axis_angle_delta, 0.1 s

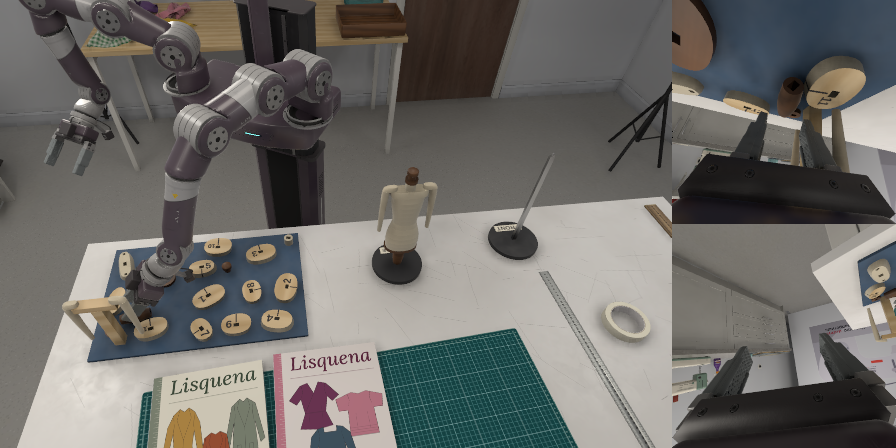R 356 -436 187, 82 -1 -58, 0 100 -1, 94. L 605 -45 64, 44 -50 -74, 75 66 0, 46. Base. Camera 938 629 975, -63 -26 -73, -39 92 1

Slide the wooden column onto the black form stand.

right position: 0.0 0.0 0.0; rotation: 0.99 -0.09 0.14 0.1
left position: 0.8 -1.1 -2.1; rotation: 0.86 0.47 0.18 0.6; gripper: 4.0
base: 0.0 0.0 0.0
